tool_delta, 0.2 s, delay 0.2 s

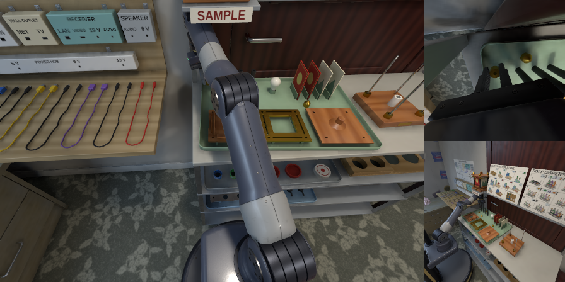R -17 433 662, 15 99 0, 95 -15 26, 22. Base. Camera 478, 0 78 62, 100 0 0

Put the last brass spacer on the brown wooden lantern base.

R493482496489497489497 B500500500
